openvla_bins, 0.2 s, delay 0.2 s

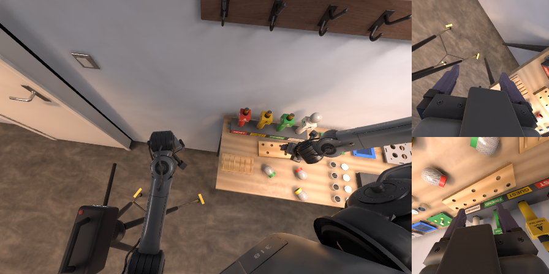R 415 68 846, 14 6 99, -92 -37 15, 70. L -150 71 752, -6 26 96, 85 -49 19, 94. Base. Camera 967, 0 -36 -93

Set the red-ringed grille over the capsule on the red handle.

141 143 130 137 120 101 191 128 128 128 128 128 128 255 128 128 128
